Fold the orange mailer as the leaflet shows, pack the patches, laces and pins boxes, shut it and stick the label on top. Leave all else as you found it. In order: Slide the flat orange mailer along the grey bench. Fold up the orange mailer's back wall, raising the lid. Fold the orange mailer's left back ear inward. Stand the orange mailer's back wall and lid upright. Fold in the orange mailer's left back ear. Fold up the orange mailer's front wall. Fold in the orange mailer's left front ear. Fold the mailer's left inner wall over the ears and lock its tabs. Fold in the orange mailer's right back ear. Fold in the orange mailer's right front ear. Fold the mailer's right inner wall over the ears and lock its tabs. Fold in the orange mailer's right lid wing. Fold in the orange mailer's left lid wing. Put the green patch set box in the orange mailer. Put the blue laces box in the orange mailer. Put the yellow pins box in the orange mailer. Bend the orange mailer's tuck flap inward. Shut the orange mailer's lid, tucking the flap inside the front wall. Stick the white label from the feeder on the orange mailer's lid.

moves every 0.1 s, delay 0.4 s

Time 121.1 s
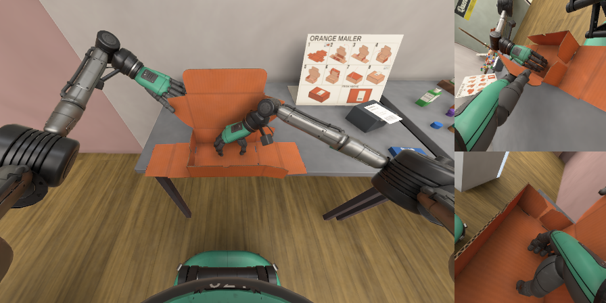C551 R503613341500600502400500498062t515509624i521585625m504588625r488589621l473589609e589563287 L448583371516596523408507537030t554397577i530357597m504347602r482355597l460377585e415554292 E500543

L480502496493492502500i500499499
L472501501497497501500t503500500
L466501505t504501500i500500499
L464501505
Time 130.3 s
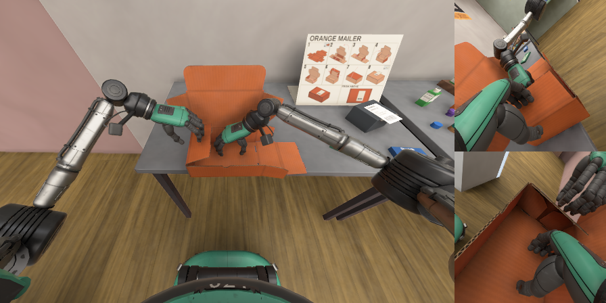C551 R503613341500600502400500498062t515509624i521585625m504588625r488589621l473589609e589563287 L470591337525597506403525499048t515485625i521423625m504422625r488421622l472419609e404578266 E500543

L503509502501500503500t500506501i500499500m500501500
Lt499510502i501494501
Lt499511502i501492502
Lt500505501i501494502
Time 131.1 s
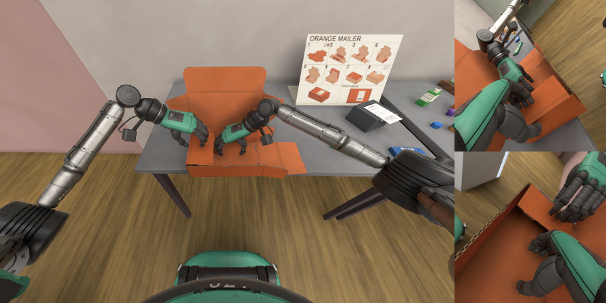C551 R503613341500600502400500498062t514509624i521585625m504588625r488589621l473589609e589563287 L472596337514599510401514499039t515480624i521427625m504426625r488424622l472423609e405579267 E500543

L500513501506500501500i500502499m500500501r500501500l500501500
L500513501506500501500t500497500i500504499r500502500
L499512501506500500500t501493499i500506499m500502500r500506500l500505500
L498511501506500500500
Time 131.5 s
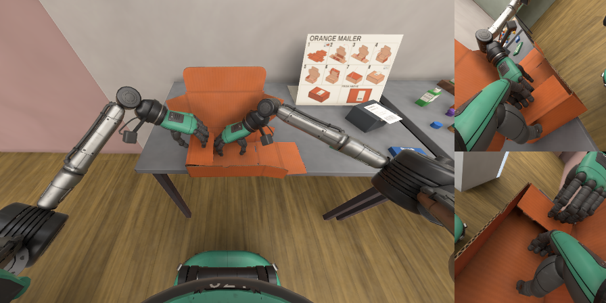C551 R503613341500600502400500498062t515509624i521585625m504588625r488589621l473589609e589563287 L472597337514598511401514499044t515482624i521422626m504426625r488424622l472423609e404579265 E500543

L498511501506500501500t500494499i500505499m500502499r500504500l500505500
L499508501504500501500i500504500r500502500
Lm500501500
L500504502500500500500t501496500i500503500m500501500r500501500
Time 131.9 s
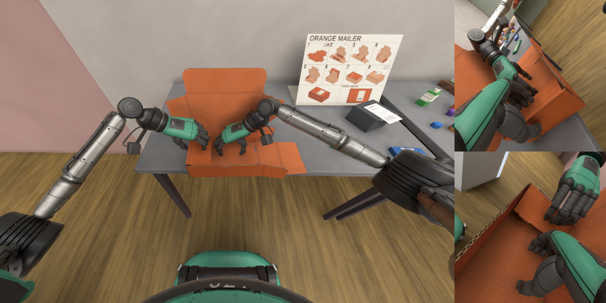C551 R503613341500600502400500498062t515509624i521585625m504588625r488589621l473589609e589563287 L472601337514597519401514500041t515481624i521424625m504426625r488426622l472424609e403581261 E500543

Lm500501500r500501500l501501500
Lt501498500i500501500
hold
L500505502503500501500t501495499i500503500m500501500
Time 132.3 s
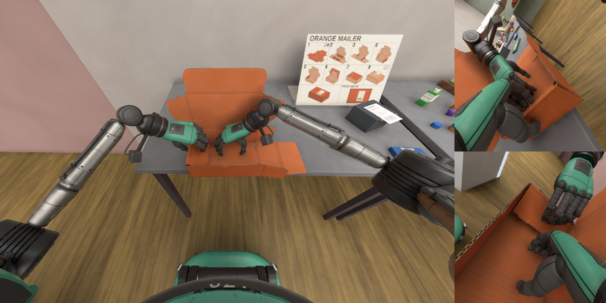C551 R503613341500600502400500498062t515509624i521585625m504588625r488589621l473589609e589563287 L471603337513596526401513501034t515477624i521428625m504428624r488431622l472429609e402581258 E500543

L500508502506499502500t501493499
L499509501508499503500t501490498i500505499m500502500
L499510501509499503500t500489498i500506499m500503500r500502500l500502500
L500510502510499503500t501489498i500507499m500503500
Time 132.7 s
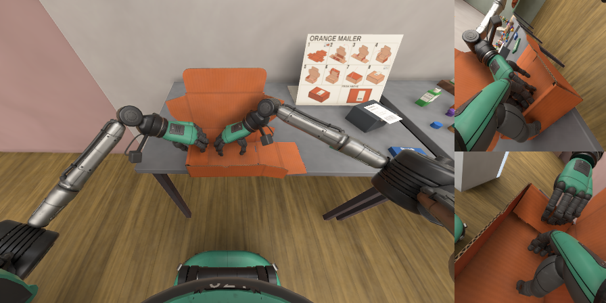C551 R503613341500600502400500498062t515509624i521585625m504588625r488589621l473589609e589563287 L471603337513595527401513501034t515477624i521428625m504429625r488432622l473430609e402582258 E500543

L500511502510499504500t501488497i500507499m500503499r500502500l500502500
L501510502509499504500t502487497i500506499m500503499r500502500l500502500
L501509502508499503500t502487497i500506499m500503500r500502500l500502500
L501507503506499502500t502486497
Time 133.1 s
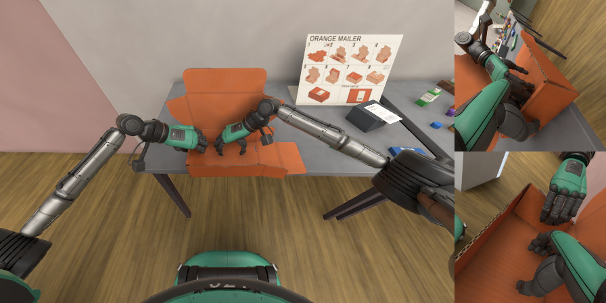C551 R503613341500600502400500498062t515509624i521585625m504588625r488589621l473589609e589563287 L470606338509592538400509501026t515473623i521432624m504432625r488433622l473431609e400582255 E500543

L500506504505499502500t502485496i500507499m500502500r500502500l500502500
L499506506504499502500t502483495i499509498m500503499
L499506507505499502500t502482495i499510498m500504499r500502500
L498506508505499502500i499511497l500501500
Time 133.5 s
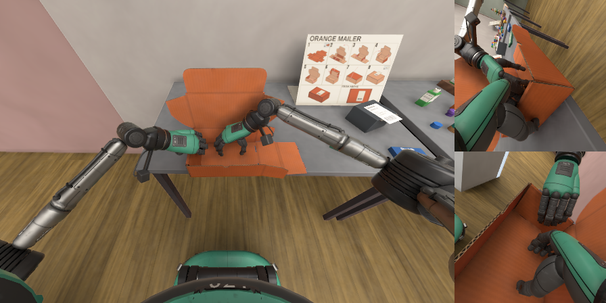C551 R503613341500600502400500498062t514509624i521585625m504588625r488589621l473589609e589563287 L470608338503587550400504500021t515471623i521435624m504435624r488436622l473434609e399583250 E500543

L498506509505499502500t502481494i500512497m500504499
L497506509505499502500i500513496m500505498
L497506509504499502500t501480493i500514496
L497506509503499502500
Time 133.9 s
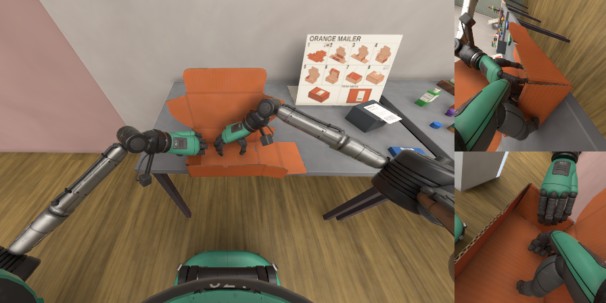C551 R503613341500600502400500499062t514509624i520585625m504588625r488589621l473589609e589564287 L470608339501583556400502498020t515469623i521434625m504436624r488438622l473435609e398583248 E500543

L498505508t501479492i499514496m500505498
L498504506t501478492i499515496m501506498
L498502506t501477492
L498501506
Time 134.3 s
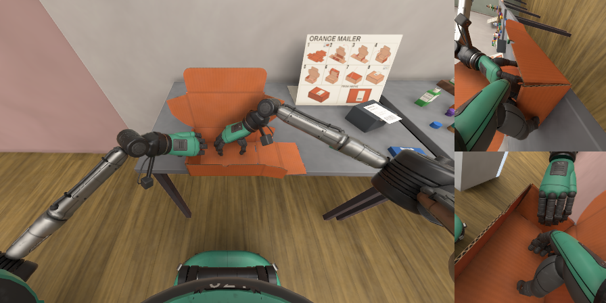C551 R503613341500600502400500499063t513509624i520586625m504588625r488589621l473589609e589564287 L469608340499579561400500498018t516468623i522434624m504436624r488438622l472436609e398583247 E500543

L498501506
L498501506
Li498517495m500507497
hold
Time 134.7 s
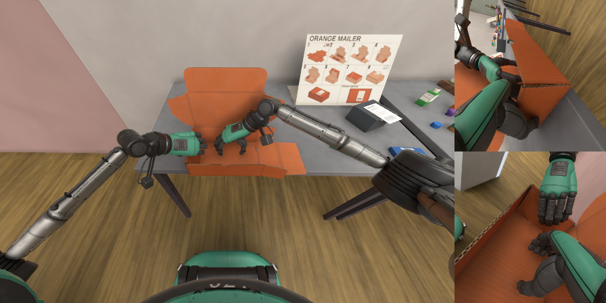C551 R503613341500600502400500499063t513509624i520587625m504588625r488589621l473589609e589563287 L469608340498579561400499498018t516468623i522434625m505436624r488438622l472436609e398583247 E500543

hold
L499499505
L499497505t500476490
Lt501474489i500520494m500510496r500502500l500502500
L499497505
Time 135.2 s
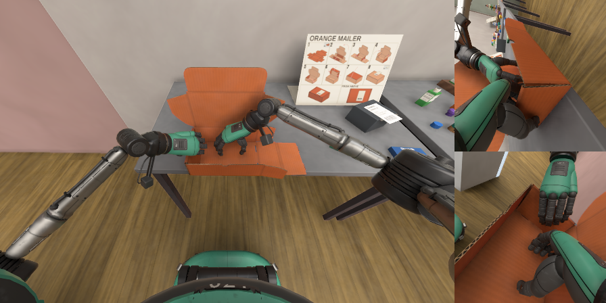C551 R503613341500600502400500499063t514509624i520587625m504588625r488589621l473589609e589563287 L469607340498579561400499498018t516467623i521434625m505436624r488438622l472436609e398583247 E500543

hold
L498498505501499500500
Lt499473489
L499498504
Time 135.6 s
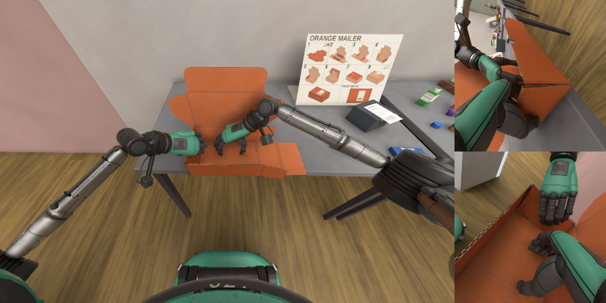C551 R503613341500600502400500499063t514509624i520586625m504588625r488589621l473589609e589563287 L469607340498579561400499498017t516467623i521434625m505436624r488438622l472436609e398583247 E500543

Lt499472489i498519494m500510497r500505498l500502500
L500497504
L500495504
L501494504
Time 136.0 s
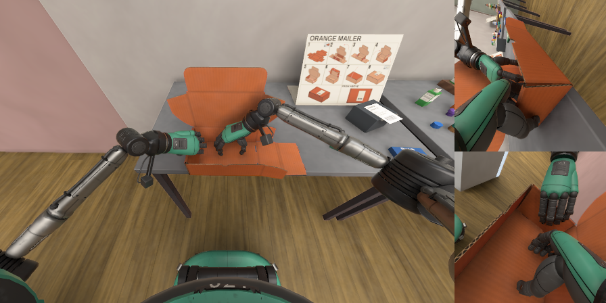C551 R503613341500600502400500499063t514509624i520586625m504588625r488589621l473589609e589563287 L469607341498579561400499497015t517467623i523436625m505438624r488439622l472438609e398583247 E500543

L502494503t498474488m500508497r500504499l500503500
Li498512495
Li498513495l500503500
Lr501504498
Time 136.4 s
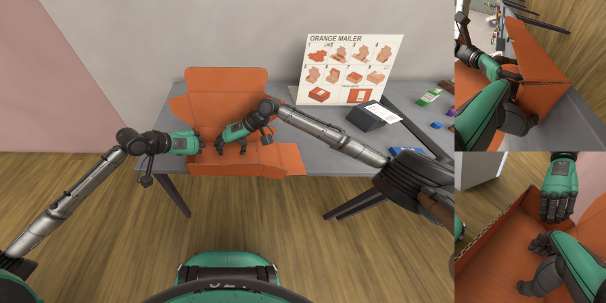C551 R503613341500600502400500499063t514509624i520586625m504587625r488589621l473589609e589563287 L468607341497579561400499497006t517463623i522443624m504442623r488442621l472440609e398583247 E500543

Lt498473487l501502500
hold
L501496503t497478491i500509497m501506498r500503499
L501499503t496483493i500507497m501505498r500502500
L501503502t495486494i499505498m500504498r500501500
L501506502t494488496i499504499m500503499r500502499
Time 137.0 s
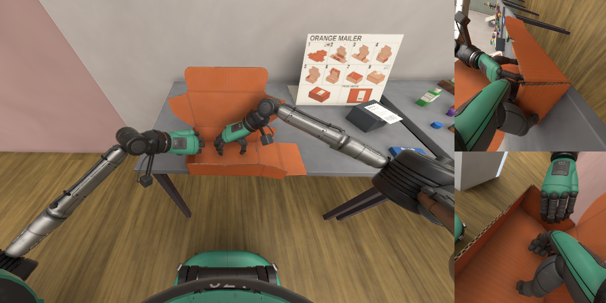C551 R503613341500600502400500499063t514509624i520586625m504587625r488589621l473589609e589563287 L468607341497579561400498497004t517463623i521444624m504443623r488443621l472443609e398583247 E500543

L501509503t495489496i500503499
L501511503t497490497i500502499m500502499
L501513503t500491497r501500500
L501514503t502491498i500501500
